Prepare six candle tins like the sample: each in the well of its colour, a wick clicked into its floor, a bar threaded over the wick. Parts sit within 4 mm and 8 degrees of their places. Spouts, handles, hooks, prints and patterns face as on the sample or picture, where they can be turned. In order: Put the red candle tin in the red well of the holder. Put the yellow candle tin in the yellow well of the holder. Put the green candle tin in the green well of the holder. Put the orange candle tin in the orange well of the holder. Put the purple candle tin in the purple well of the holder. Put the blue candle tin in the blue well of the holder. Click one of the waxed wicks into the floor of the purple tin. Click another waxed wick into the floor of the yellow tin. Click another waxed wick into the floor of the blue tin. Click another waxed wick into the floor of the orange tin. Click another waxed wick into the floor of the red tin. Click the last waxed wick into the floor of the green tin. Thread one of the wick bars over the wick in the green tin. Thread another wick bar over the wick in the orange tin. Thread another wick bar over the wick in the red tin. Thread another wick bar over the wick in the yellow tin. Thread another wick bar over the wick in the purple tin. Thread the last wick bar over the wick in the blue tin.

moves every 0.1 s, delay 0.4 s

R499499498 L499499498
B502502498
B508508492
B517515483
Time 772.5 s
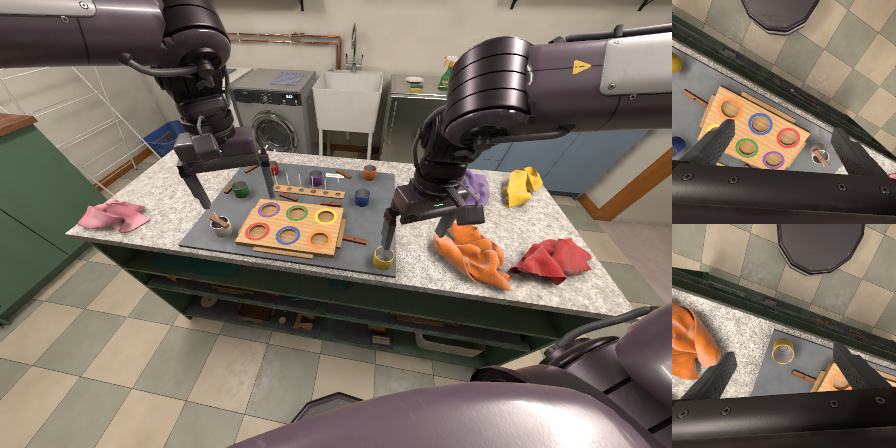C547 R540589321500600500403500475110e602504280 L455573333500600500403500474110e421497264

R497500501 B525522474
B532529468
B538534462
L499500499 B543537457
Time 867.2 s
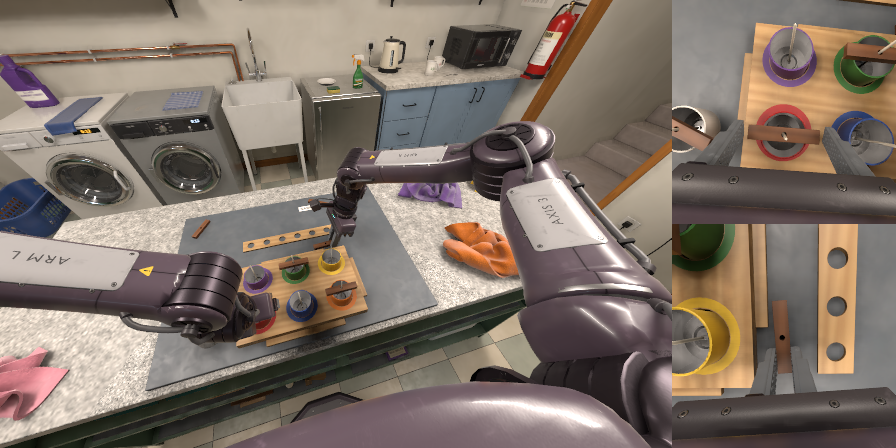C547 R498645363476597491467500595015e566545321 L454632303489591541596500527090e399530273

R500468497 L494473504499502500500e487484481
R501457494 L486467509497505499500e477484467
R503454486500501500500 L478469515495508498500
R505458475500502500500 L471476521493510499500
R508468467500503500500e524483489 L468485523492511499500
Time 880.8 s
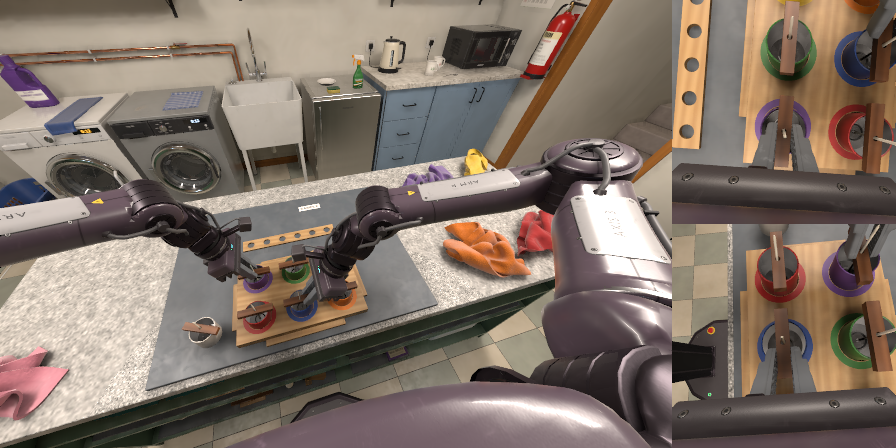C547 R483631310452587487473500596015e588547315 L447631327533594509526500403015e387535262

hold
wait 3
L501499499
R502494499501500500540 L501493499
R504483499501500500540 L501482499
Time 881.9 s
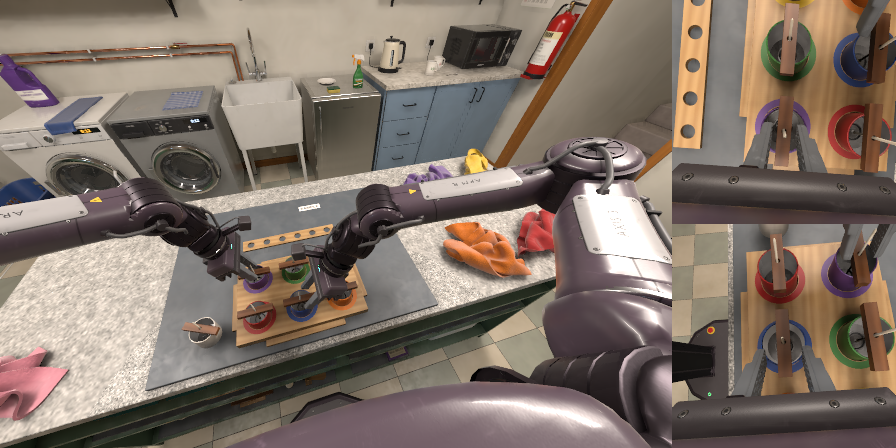C547 R484629310452587487473499596047e588547314 L447630327533594509526500403026e387535262

R542477511500500500540 L472469492500500500540
R544482512500500499527 L466483490500500500526e493493480
R544486512 L469496491
R542489511 L480504494
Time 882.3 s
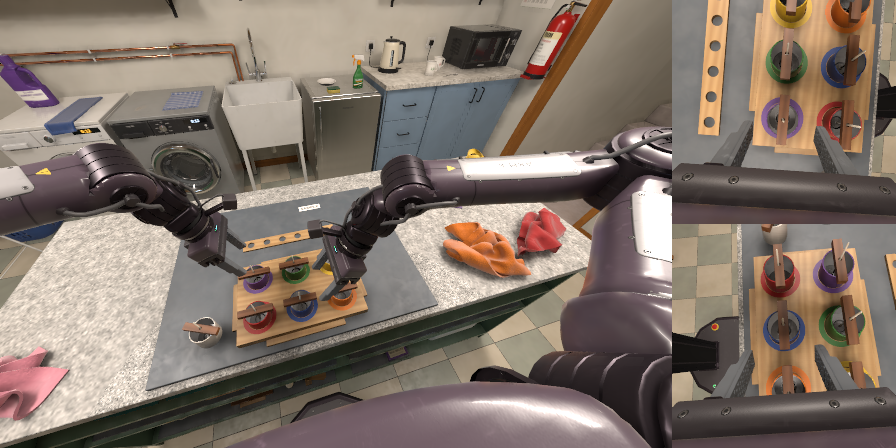C547 R494615313452587487474499596076e598541308 L444613326533594509526500403077e385529257

R535494509 L490506497
R524501506 L497504498
R513504503
L500500499
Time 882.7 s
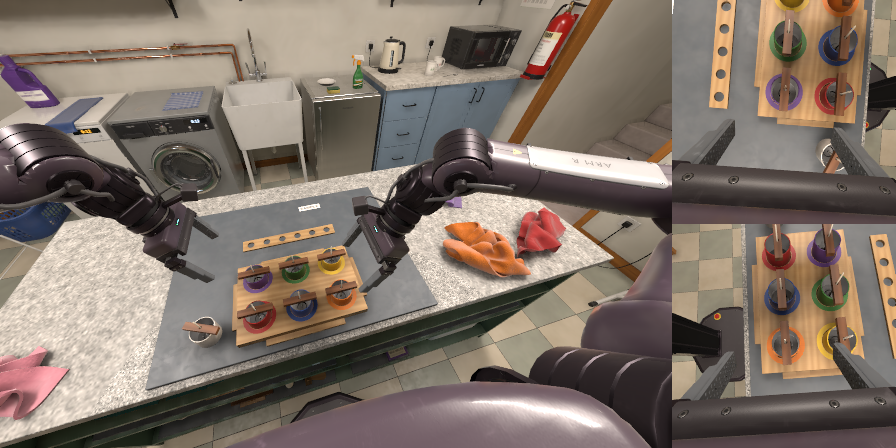C547 R513607318452587488474499596110e612542294 L431607323534594509526500403110e381525247

R500501499
hold
hold
hold
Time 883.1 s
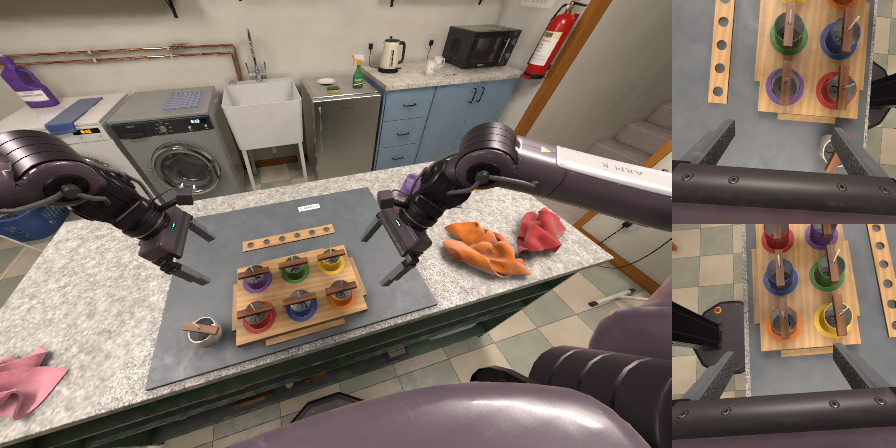C547 R522607321452587487474499596110e617544287 L429608323533594509526500403110e380526246

hold
hold
R500499499
hold
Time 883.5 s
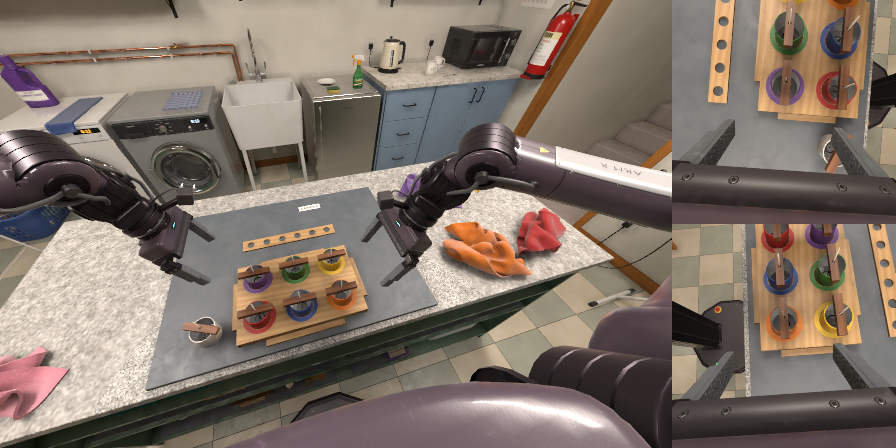C547 R522608321452587487474499596110e618544287 L429608323533594509526500403110e380526246

hold
hold
hold
hold
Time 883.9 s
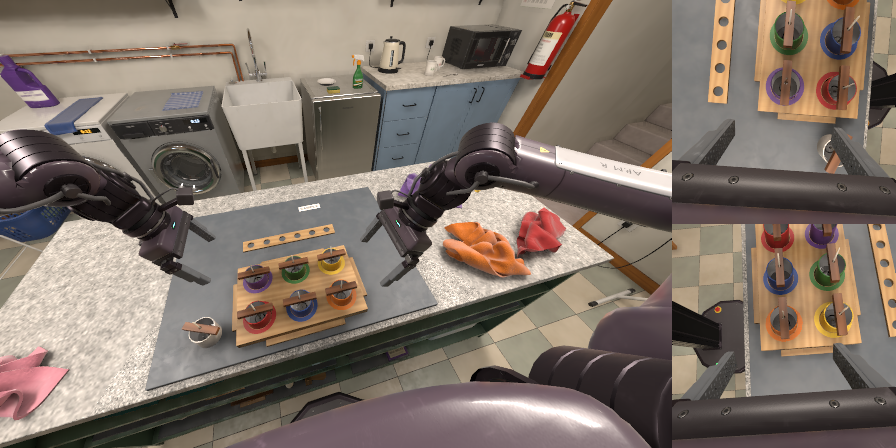C547 R522608321452587487474499596110e618544287 L429608323533594509526500403110e380526246

hold
hold
hold
hold
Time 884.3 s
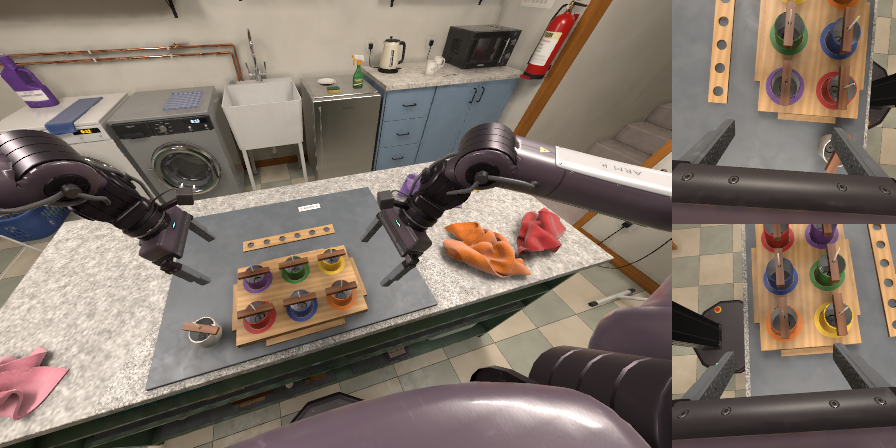C547 R522608321452587487474499596110e618544287 L429608323533594509526500403110e380526246

done
